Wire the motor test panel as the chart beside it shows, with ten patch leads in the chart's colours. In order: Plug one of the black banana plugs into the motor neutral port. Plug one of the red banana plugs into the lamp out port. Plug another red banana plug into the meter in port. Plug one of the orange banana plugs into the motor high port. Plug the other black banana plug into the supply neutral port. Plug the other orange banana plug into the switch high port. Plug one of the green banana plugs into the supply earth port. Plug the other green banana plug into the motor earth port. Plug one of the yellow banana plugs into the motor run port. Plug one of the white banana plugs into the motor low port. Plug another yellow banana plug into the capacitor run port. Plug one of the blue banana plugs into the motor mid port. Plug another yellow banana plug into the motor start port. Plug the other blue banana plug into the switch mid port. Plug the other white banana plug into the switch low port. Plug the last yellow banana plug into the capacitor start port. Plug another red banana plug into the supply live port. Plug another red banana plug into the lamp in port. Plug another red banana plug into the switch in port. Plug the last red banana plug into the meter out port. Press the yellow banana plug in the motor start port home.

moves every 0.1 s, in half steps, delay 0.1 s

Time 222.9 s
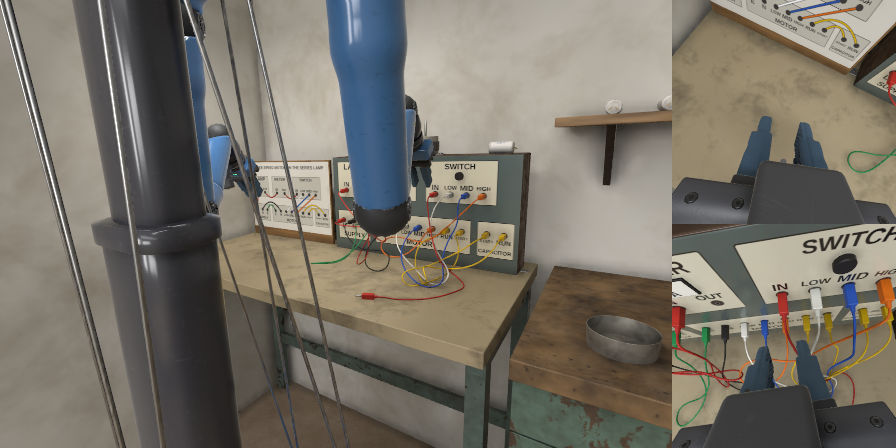C513 R555538499533578553586500448027e518536406 L433544544522575563594500467027e424540437

R462536454502450501500
R467538460502450501500
R468540462502450501500
R465538464500450500500
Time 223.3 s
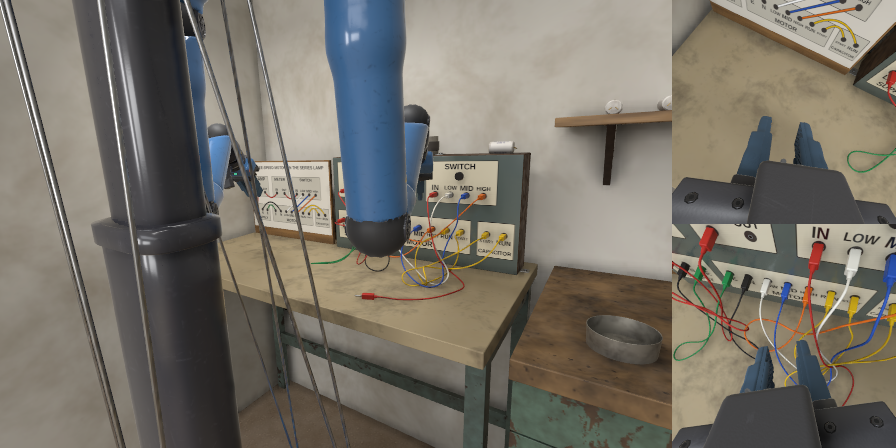C513 R547545489510577563599500484027e514539389 L433544544522575563594500467027e424540437

R466538462500450500500
R468540462502450501497
R468540462502452501500
R466540462502452501500
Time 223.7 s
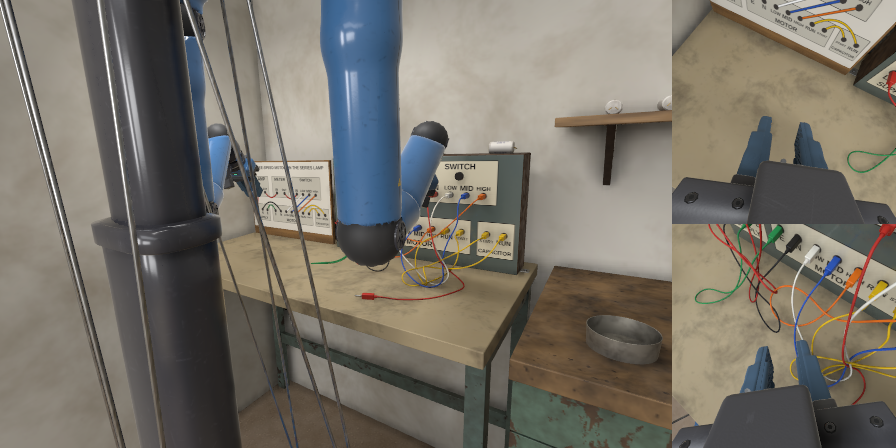C513 R539554480485576563598500522027e510540380 L433544544522575563594500467027e424540437

R466540462502450501500
R468540462500450500500
R468538462500450500500
R466538462502450501500
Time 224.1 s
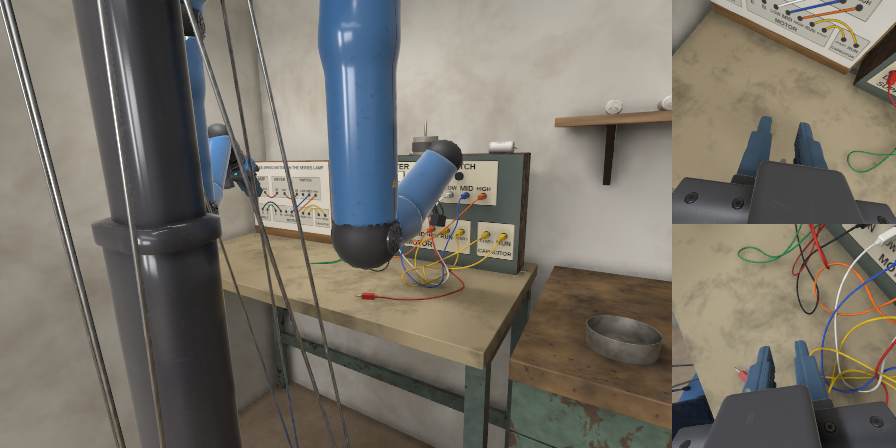C513 R532563472463575554582500557024e508540378 L433544544522575563594500467027e424540437

R467540460502450501500
R468540461500450500500
R468542462500450500500
R467546464499452502500
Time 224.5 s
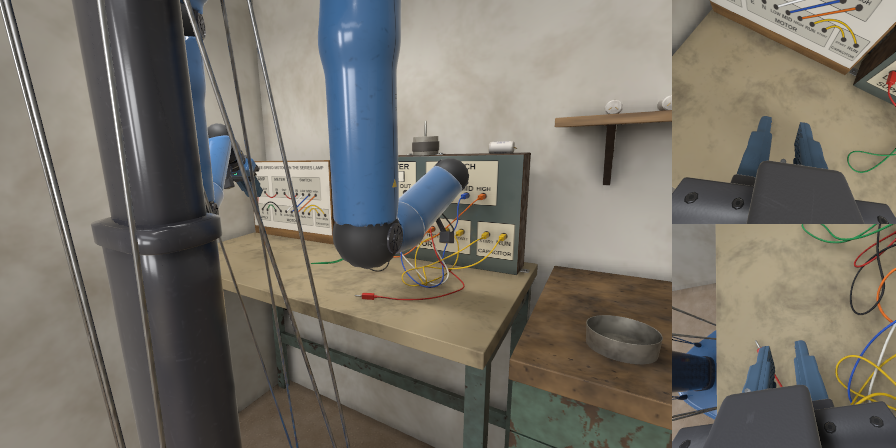C513 R524572463444575536554500584024e509540378 L433544544522575563594500467027e424540437

R472554468499458502500
R479560474500466500500
R488548486500482500500
R497532495
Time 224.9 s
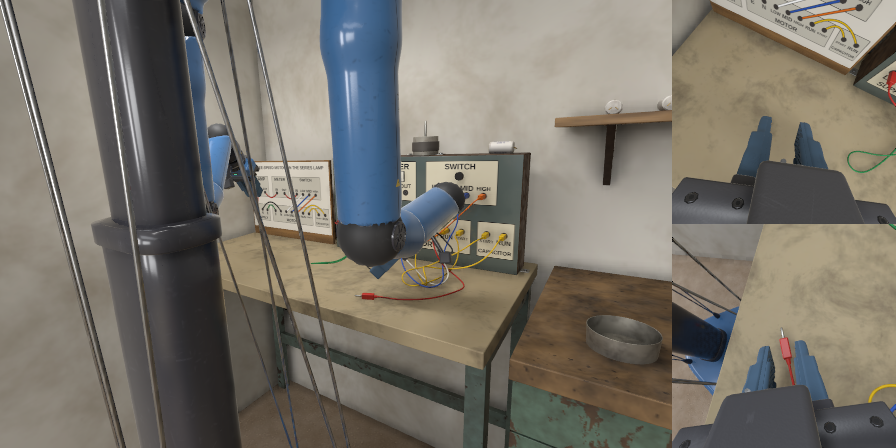C513 R518585457435574519528500596024e510540380 L433544544522575563594500467027e424540437

R501516498
hold
hold
hold
R492510504500498500500
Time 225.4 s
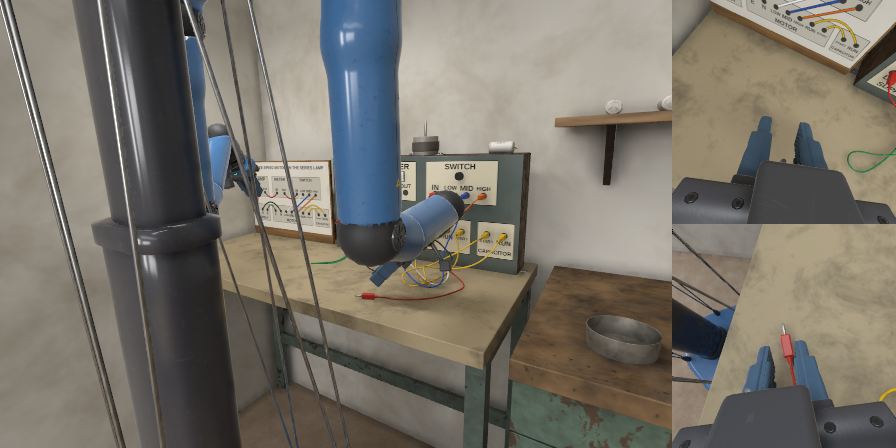C513 R518588456435574518527500596024e510540380 L433544544522575563594500467027e424540437

R483522507501494498500
R479532508501494498500
R481538507500496500500
R489534503
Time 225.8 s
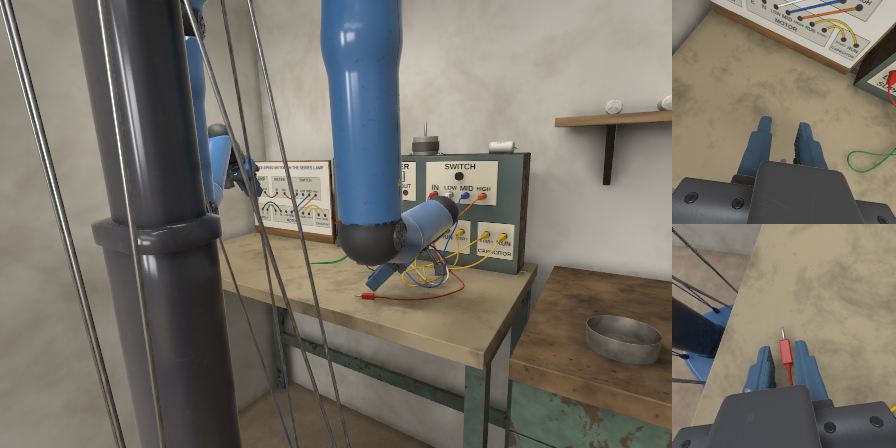C513 R515592458435574516524500597024e510540381 L433544544522575563594500467027e424540437

R496522501500500500476
R498510499
hold
R500500500
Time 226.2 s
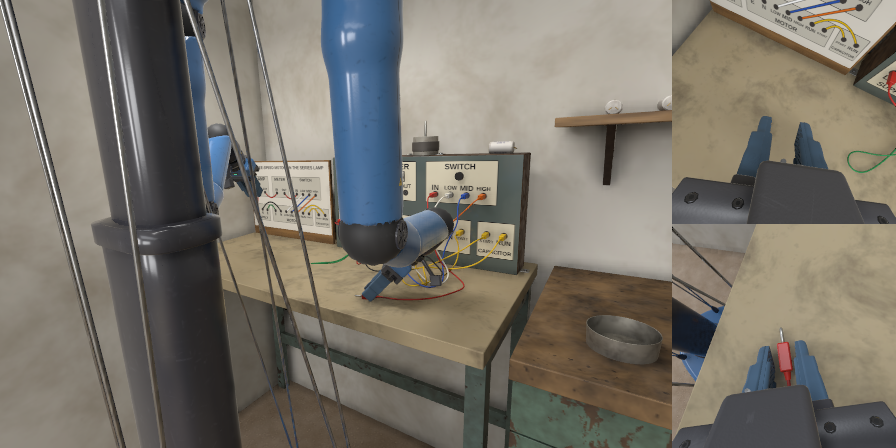C513 R514598458435574516523500597024e511540382 L433544544522575563594500467027e424540437

hold
hold
R500496500
R500486500
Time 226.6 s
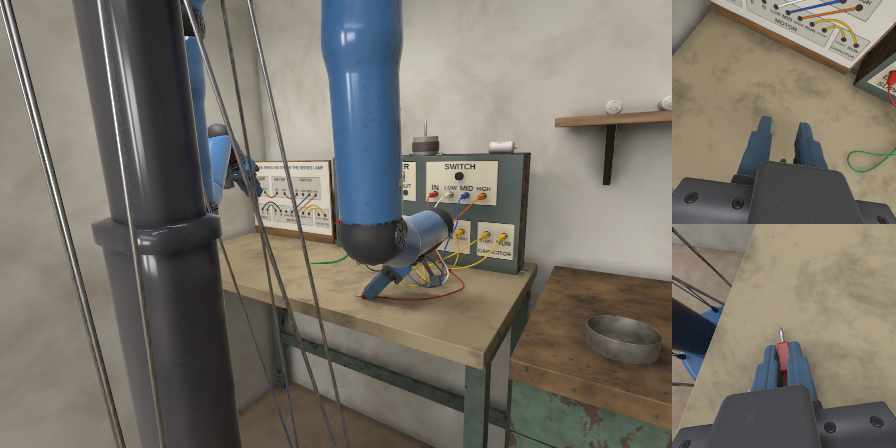C513 R514598458435574516524500597012e511540382 L433544544522575563594500467027e424540437

R500472500
R501448504500504500500
R503428509500510500500
R509426524500526500500
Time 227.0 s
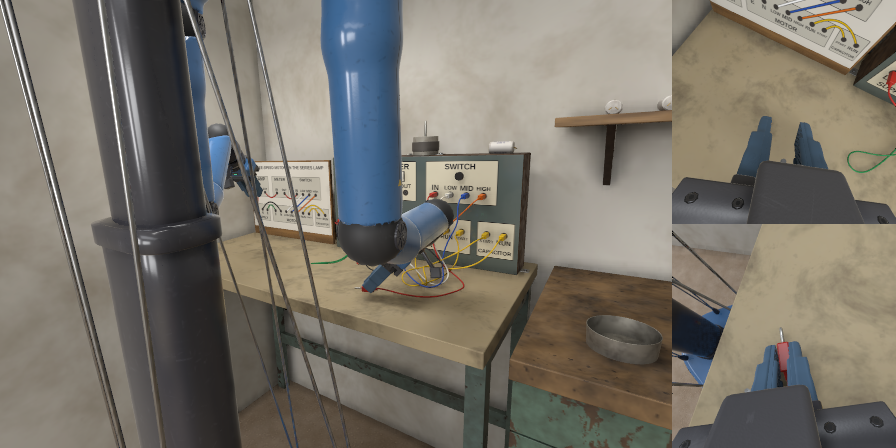C513 R514591459435574517525500597012e510540381 L433544544522575563594500467027e424540437

R516432541499542502500
R520444550499548502500
R522456551500550500500
R520462550500552500500
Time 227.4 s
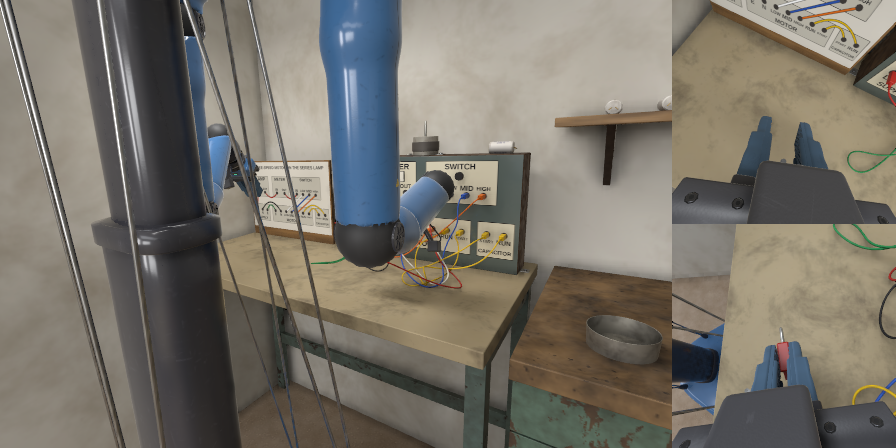C513 R517576466442575534551500586012e509540379 L433544544522574563594500467027e424540437

R520462550502552501500
R520462548502550501500
R520462548500550500500
R520460550500552500500
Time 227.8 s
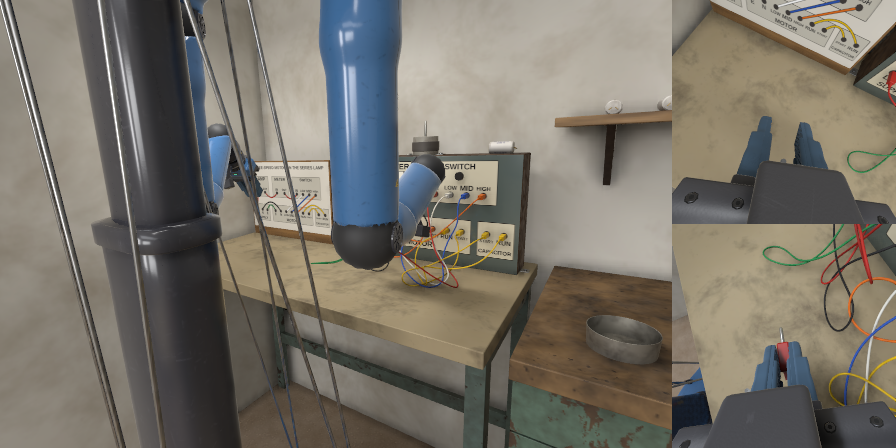C513 R522568478460574553580500560012e508540377 L433544544522575563594500467027e424540437

R520460550500552500500
R522462549500550500500
R522462549500550500500
R520462550500552500500
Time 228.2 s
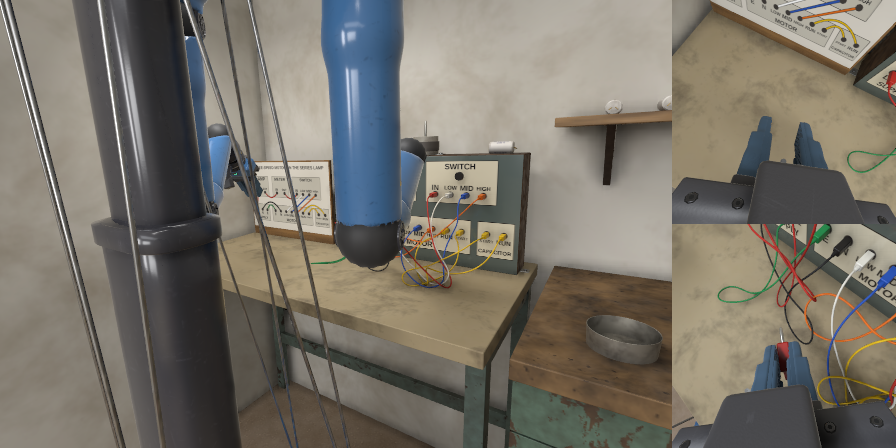C513 R526559489484575564597500525012e510540380 L433544544522575563594500467027e424540437

R520462548500552500500
R520462548500552500500
R520462548500550500500
R522462551500550500500
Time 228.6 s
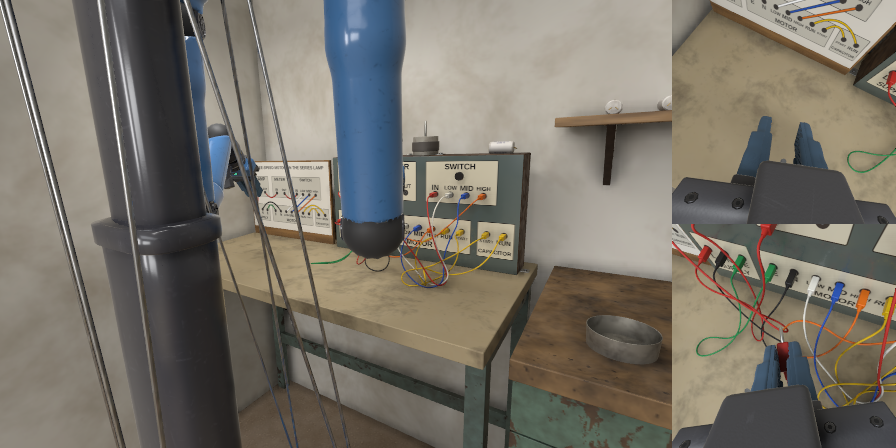C513 R531550500510575566599500485012e512539390 L433544544522575563594500467027e424540437

R523466553500550500500
R529474560500546500500
R536488564500540500500
R538506558500524500500
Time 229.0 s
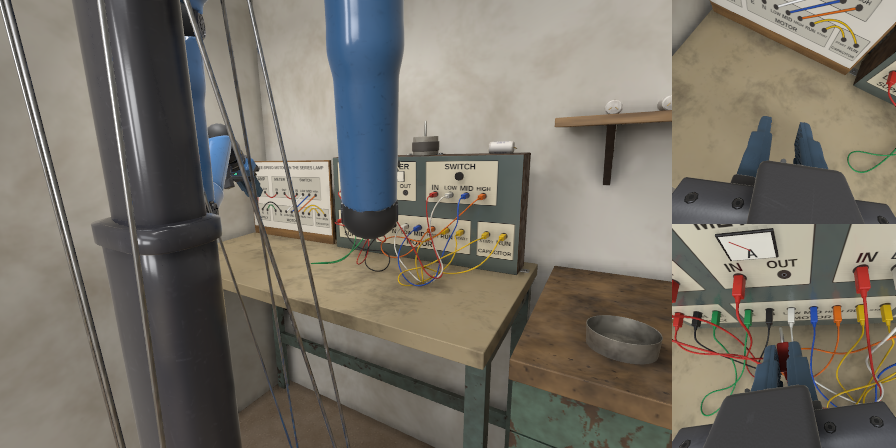C513 R536543512534575557586500450012e512536408 L433544544522575563594500467027e424540437

R535520547
R526518531
R515512518
R508506507
